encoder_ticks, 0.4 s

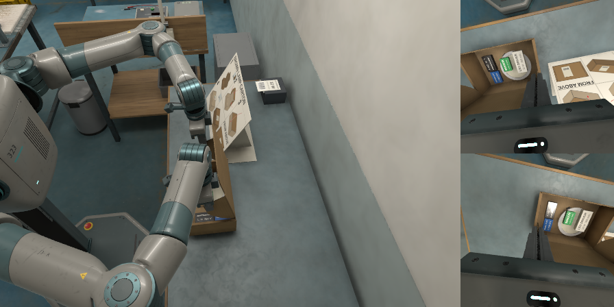R joints 94 32 -95 106 -93 85 72, 605 -126 201, 9 -1 -100, -4 100 -2, 3. L joints 89 31 -88 105 -96 90 71, 606 123 200, 9 1 -100, 5 100 1, 3. Torso joints 726. Base. Camera 614 -568 1050, 8 60 -80, 99 -12 1
3116,2408,963,3249,991,3017,2866,3,3057,2406,1044,3247,955,3076,2857,3,726,0,0,2048

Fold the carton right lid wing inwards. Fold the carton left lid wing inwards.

3084,2439,915,3470,708,2991,3140,5,3030,2441,982,3467,696,3035,3107,4,719,0,0,2048
